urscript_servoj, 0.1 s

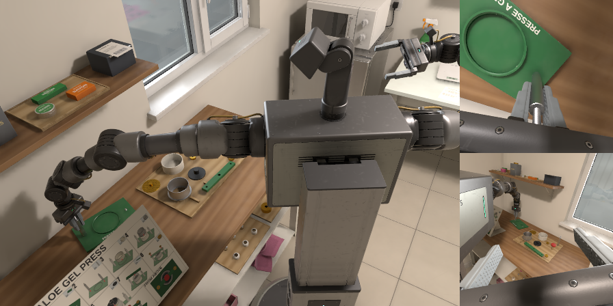R joints 48 67 -7 126 -46 49 -107, 374 -235 556, -4 99 -15, 92 10 38, 110. L joints 54 88 -134 40 -16 48 145, 100 890 82, 0 0 -100, -92 40 0, 17. Torso joints 848. Base. Camera -723 217 1156, 74 6 -66, 2 -100 -7
servoj([0.8417, 1.1625, -0.1264, 2.1992, -0.8071, 0.8608, -1.8678]) # right
rq_move(0) # right
servoj([0.9484, 1.5438, -2.3319, 0.6939, -0.2859, 0.8417, 2.5380]) # left
rq_move(214) # left
set_torso([0.848])
set_base([0.000, 0.000, 0.0000])

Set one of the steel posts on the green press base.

servoj([0.8424, 1.1624, -0.1255, 2.2010, -0.8065, 0.8599, -1.8653]) # right
servoj([0.9581, 1.5457, -2.3431, 0.7017, -0.2812, 0.8348, 2.0127]) # left
rq_move(255) # left
set_base([0.000, 0.000, 0.0002])
